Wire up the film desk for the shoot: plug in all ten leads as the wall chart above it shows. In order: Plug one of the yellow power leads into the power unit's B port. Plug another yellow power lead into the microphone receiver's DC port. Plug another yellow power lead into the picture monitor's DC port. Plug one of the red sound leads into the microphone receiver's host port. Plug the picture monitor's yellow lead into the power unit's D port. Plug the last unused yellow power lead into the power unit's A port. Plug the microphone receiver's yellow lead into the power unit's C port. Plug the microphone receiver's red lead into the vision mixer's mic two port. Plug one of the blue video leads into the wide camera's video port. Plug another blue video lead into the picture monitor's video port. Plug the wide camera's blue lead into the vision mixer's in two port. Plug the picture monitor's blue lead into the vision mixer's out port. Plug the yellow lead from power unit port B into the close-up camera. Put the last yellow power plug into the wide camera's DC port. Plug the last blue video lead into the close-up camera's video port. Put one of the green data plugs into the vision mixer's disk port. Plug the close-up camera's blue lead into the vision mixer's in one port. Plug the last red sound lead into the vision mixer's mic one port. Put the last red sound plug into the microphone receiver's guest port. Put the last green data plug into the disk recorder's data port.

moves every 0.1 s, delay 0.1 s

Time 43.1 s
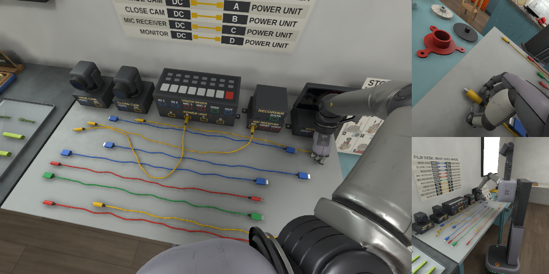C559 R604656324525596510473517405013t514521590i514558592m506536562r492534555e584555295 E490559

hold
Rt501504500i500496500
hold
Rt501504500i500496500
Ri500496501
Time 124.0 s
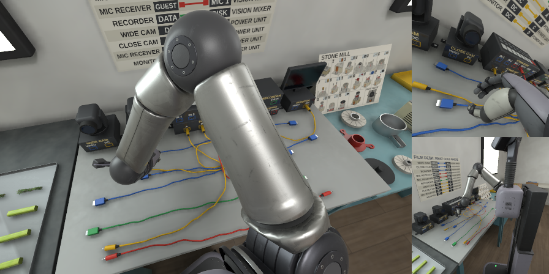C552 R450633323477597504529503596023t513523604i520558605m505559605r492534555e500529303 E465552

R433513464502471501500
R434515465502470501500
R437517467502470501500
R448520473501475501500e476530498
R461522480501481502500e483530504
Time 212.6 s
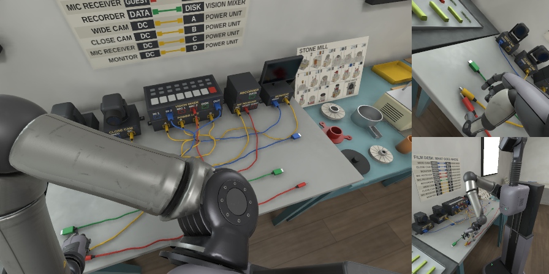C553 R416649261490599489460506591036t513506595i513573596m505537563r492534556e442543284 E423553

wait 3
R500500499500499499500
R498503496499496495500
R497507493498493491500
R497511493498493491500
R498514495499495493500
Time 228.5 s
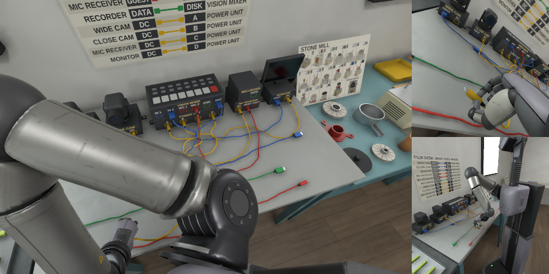C553 R445641272479598502510500599002t515527590i515546592m506538553r491536547e444536282 E423553

B540542500
B542544500
B542543500
B539540500
B534535500
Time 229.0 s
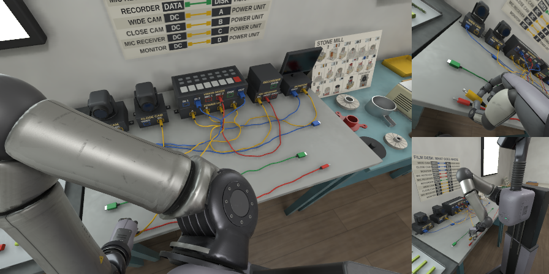C553 R446642272480598502510500599002t514527590i515547592m506538553r491536547e446536284 E423553

B527528500
Rt502514493i503486490 B519519500
Rt504517490i504482486 B509509500
Rt505519489i505480484
Rt506521487i505478482
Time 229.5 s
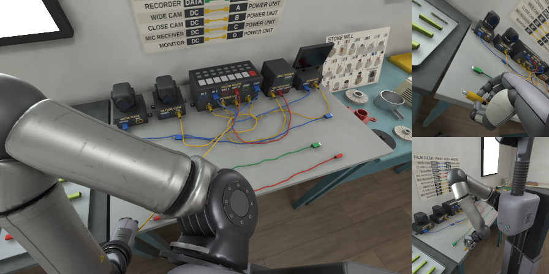C553 R446642273480598502510500599002t512528590i516548593m506538553r491536547e447536284 E423553

Rt506523485i506477480
hold
hold
hold
hold
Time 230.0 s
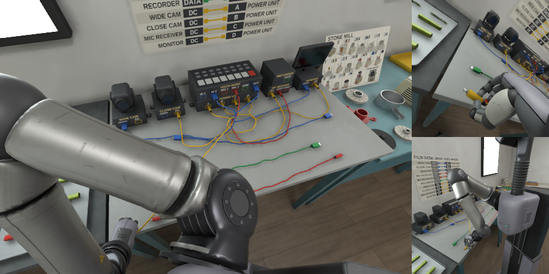C553 R446642272480598502510500599001t513528590i515547593m506538553r491536547e446536284 E423553

R500499499
hold
hold
hold
R494501514500507500500
R487502530500514499500
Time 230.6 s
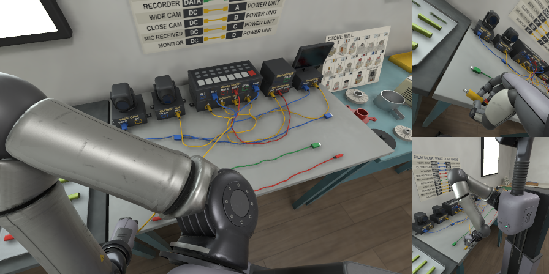C553 R446642272480598502510500599001t513528590i515547593m506538553r491536547e446536284 E423553

R478503548500521499500
R473504559500525499500
R472504567500527499500
R475504570500528499500
R481504572500528499500
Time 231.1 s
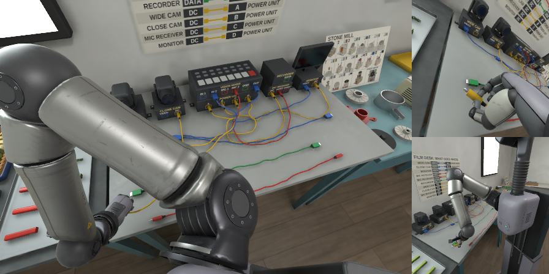C553 R438643292482598507537500593001t514528590i515547593m506538553r491536547e451536298 E423553

R486504574500528499500
R491504575500527500500
R495504575500527500500
R498504575500528499500
R500505575500529499500
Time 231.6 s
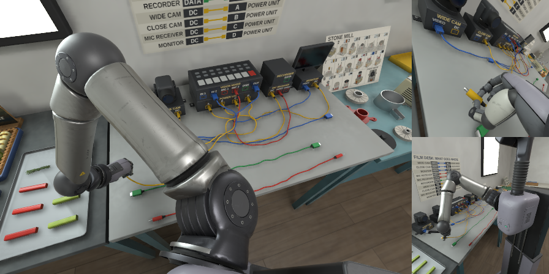C553 R432645323488599512571500571001t515528590i515547593m506538553r491536547e460541314 E423553

R503506574500529499500
R505507571500528500500
R506509561500523500500
R505510548500517500500
R503508529
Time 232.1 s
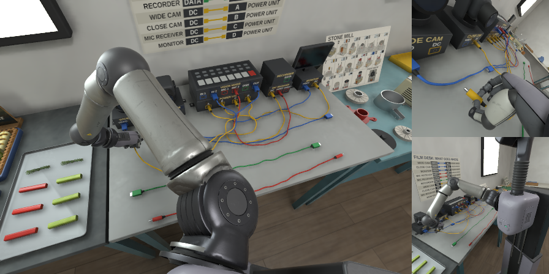C553 R433648353495599514593500537001t515528590i515547593m506538553r491536547e464552324 E423553

R502504514501504500500
hold
Rt503519488i505481484m500500499
Rt502515492i504484488r500501499
Rt502510494i503488491m500501499
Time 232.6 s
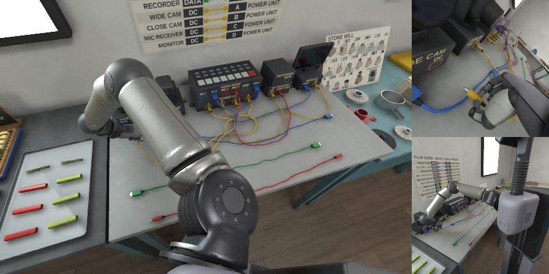C553 R434651361496599515596500529001t515528590i515547592m506538553r491536547e464557326 E423553

hold
hold
hold
hold
hold
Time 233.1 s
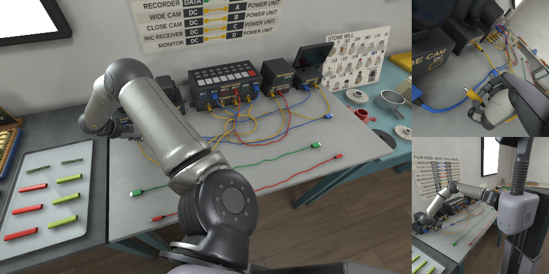C553 R434651361496599515596500529003t516527590i516546592m506539552r491537546e464557326 E423553

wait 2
R499502506501500499500
R498505514501501497500
R496507522501501496500
R495507527501501496500
R494505528502500497500
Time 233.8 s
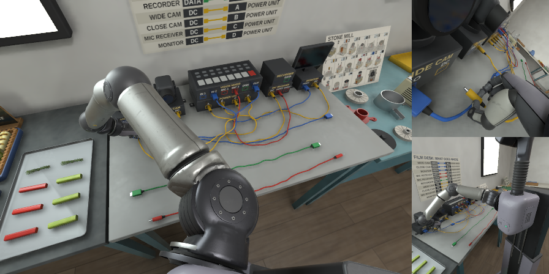C553 R433652366499599516596496528003t516527590i516546591m506539552r491537546e462561326 E423553

R494503526501500498500t500513494m500499501r500499501
R495501522501500499500t500515493i503486491
R496500517
R496499513t502518491i504484489
R497499510i504484488
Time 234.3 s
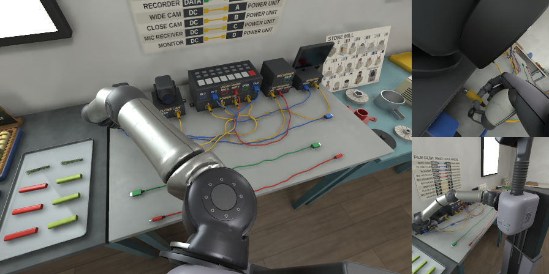C553 R431654376502599517596493528002t515527590i516546592m506538552r491536547e459572324 E423553

R497499508
R497499508
R497500509t502519488i504482485
R496500510t503522486i505480483
R494501510t504523484i506478481
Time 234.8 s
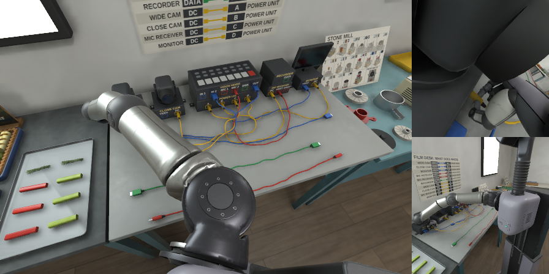C553 R429654380502599517596493528002t514528590i516546592m506538552r491536547e457577324 E423553

R493501510t505523485
R491501509
R491501506
hold
R492501505
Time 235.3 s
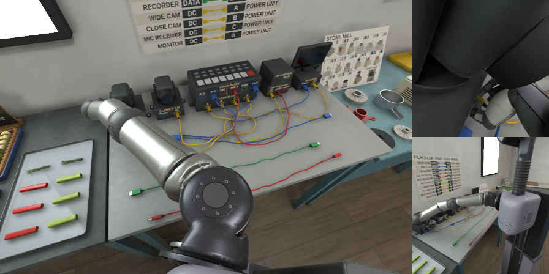C553 R427654382502599517596493527001t513529590i515548593m506538553r491536547e454585322 E423553

hold
hold
hold
R498499502t503512494i503486492
R503498498500500500500t500499500i500499500
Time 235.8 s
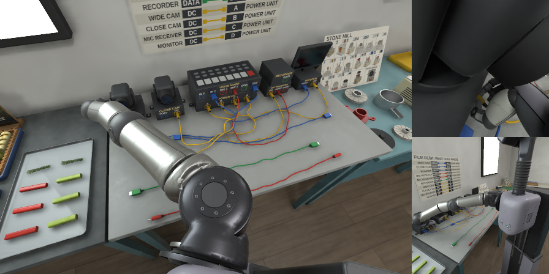C553 R427654382502598517596493527001t512530590i515549593m506538553r491536547e454585322 E423553

R505498497500500500500t500498500i500501500
R504496495t500497500i500502500
R504485488t500496500i500503500
R505472480t500499500i500500499
R507467474499500502500t500492501i499508499m500499503r500499503
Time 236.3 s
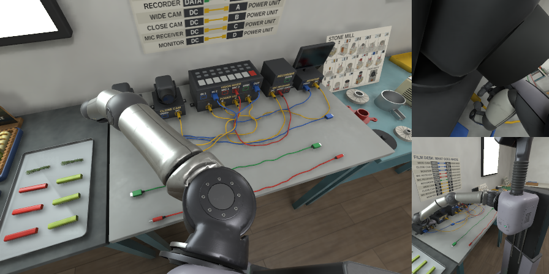C553 R429652378502598517596493527006t512526590i515552593m506538553r491536547e458576323 E423553

R507470473499500504500t500488501i498512499m500499506r500499504
R505480480t501490501i499511499m500499507r500499504
Rt501494499r500499505
Rm500500504r500499504
R501499498r500499504
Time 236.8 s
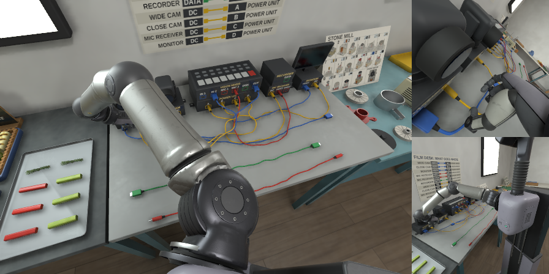C553 R431643371498599517596497528022t513515591i514564592m506536560r491534553e463559326 E423553

Rr500500502
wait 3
R500499499
Rt501499503i500503504m499500504
Rt501493510i501511511m499504519
Rt501483513i503519512m499524537
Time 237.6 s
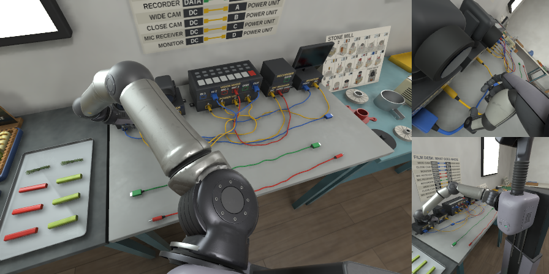C553 R431643371499599517596497527023t513514591i514565592m505536563r491534555e464559326 E423553

Rt500478510i504520508m500544537
Rt500483504i505510503m499547523
Rt499491500i504504500m502530506
Rt499496499i502501499m501515500
Ri501504499
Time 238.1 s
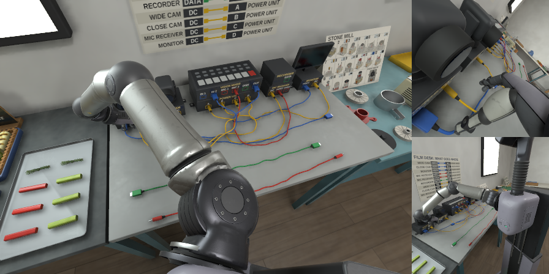C553 R431643371499599517596497527080t514491604i519585606m504583605r491534555e464559326 E423553

R502499497500499500500t499504501i501499500m500494500
R510498486500495500500t499511501i501490500m500487500e507483500
R520498472501489500500m500488500e517470502
R532497459501481501500t500512500i500493499m500488500e527458502
R540497453501475501500t500511500i500493499m500488500
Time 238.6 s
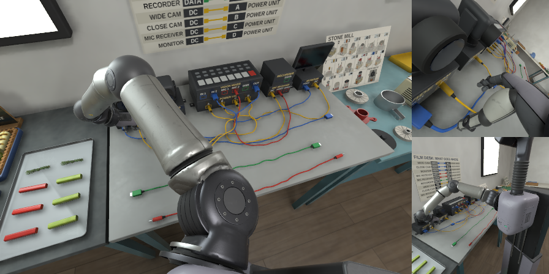C553 R434643367498599517595497532065t513499605i520576606m505577605r491534555e466555326 E423553

R544497456501472502500t500512500i500490500m500488500
R544497464500470502500t500512500i500489500m500495500
R541497478500469501500t500504500i500495500m500496500
R538497491500469501500t500503500i500496500
R534498505500469501500
